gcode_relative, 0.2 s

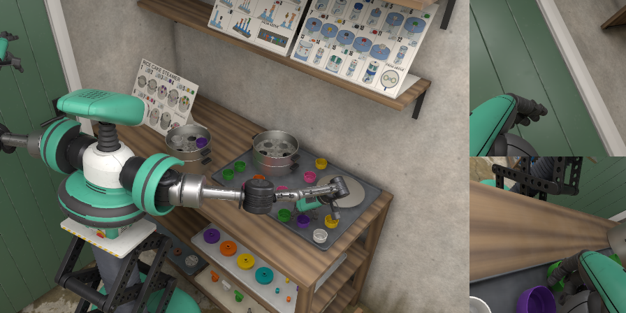R 411 -573 842, 18 9 -98, -44 90 1, 42, tips 15 8 125, 15 85 126, 6 44 74, -10 40 66, -21 39 59. L 149 471 1383, 72 30 -62, -44 -49 -75, 96, tips 15 12 123, 21 -106 124, 4 -106 125, -13 -107 122, -28 -104 102. Base. Camera -699 -896 2052, 68 38 -63, 49 -87 0

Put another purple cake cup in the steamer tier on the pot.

T1 G91 G1 X-0.1 Y0.0 Z-5.7 A0.0 B0.0 C0.0 S41.3
